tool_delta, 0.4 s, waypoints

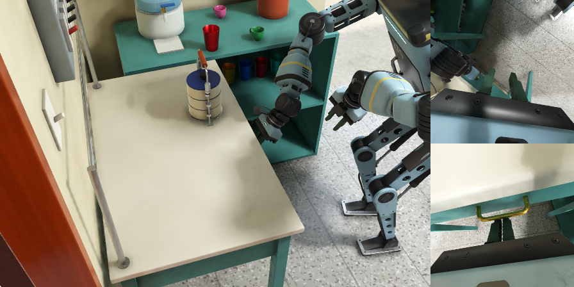R 105 1119 1152, -59 79 -18, -29 1 96, 4. L 360 940 1073, -28 93 25, 53 37 -77, 32. Base. Camera 1145, -2 69 72, 100 3 0

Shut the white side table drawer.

R513500504500502500503 L499500501 B500500500
